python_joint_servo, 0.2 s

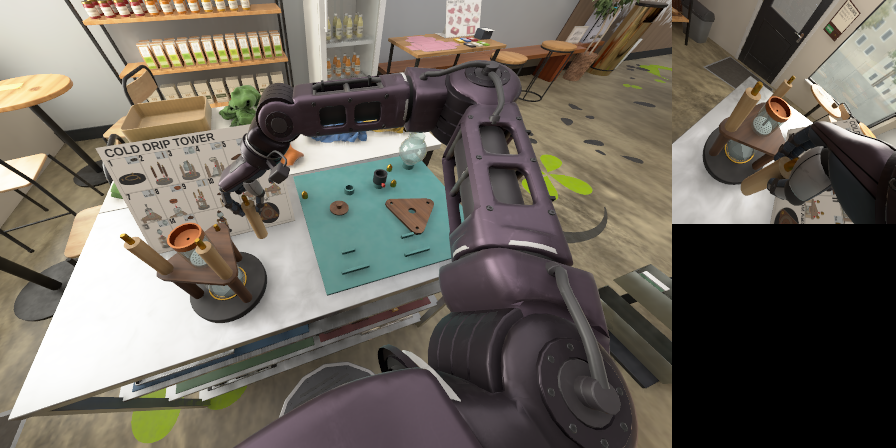R joints 106 41 -101 110 103 -49 -2, 465 -23 1064, -1 -1 -100, 37 93 -1, 18, tips 13 24 104, 20 54 105, 6 55 105, -9 36 47, -18 35 43. Torso joints 680. Base. Head -28 52. Camera 118 -37 1395, 55 -29 -78, -46 -89 0
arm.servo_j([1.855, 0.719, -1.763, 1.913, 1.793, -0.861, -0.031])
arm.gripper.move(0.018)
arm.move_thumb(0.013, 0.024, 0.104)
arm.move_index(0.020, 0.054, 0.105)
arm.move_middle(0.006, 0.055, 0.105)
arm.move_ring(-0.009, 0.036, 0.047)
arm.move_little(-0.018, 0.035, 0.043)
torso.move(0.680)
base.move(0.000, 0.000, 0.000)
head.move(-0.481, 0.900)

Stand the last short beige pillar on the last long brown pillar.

arm.servo_j([1.881, 0.571, -1.748, 1.769, 1.800, -0.878, 0.050])
arm.gripper.move(0.003)
arm.move_thumb(0.013, 0.037, 0.101)
arm.move_index(0.019, 0.047, 0.103)
arm.move_middle(0.005, 0.048, 0.103)
